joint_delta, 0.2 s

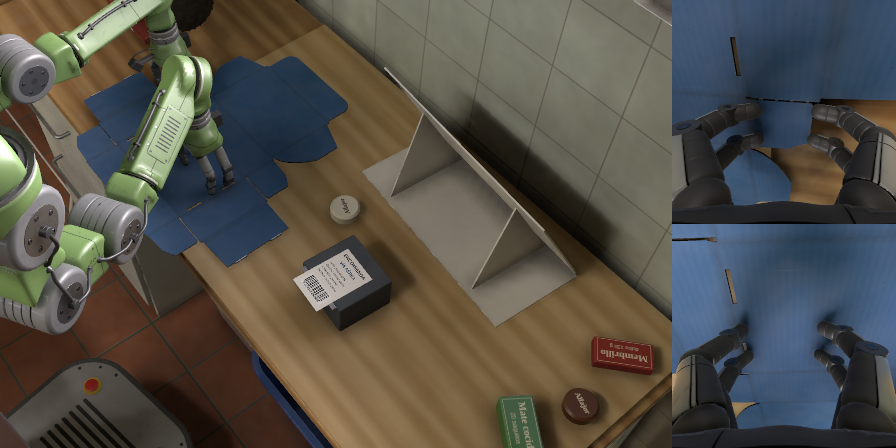R joints -21 -3 61 48 49 -133 -10, 506 -28 26, 0 1 -100, 17 99 1, 76, tips 18 -47 147, 18 45 147, -18 45 147, -18 -47 147. L joints 1 25 45 22 44 -114 -63, 625 178 10, -2 -12 -99, 17 98 -12, 49, tips 18 35 131, 18 -30 131, -18 -30 131, -18 35 131. Torso joints 753. Base. Camera -93 -913 1298, 43 39 -82, 66 -75 0

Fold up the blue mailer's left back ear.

R497503485500488513491479t500511499i500485499m500485499r500517499 L497503496498501503501485t500496499i500500500m500500500r500495499 T499 B500500500
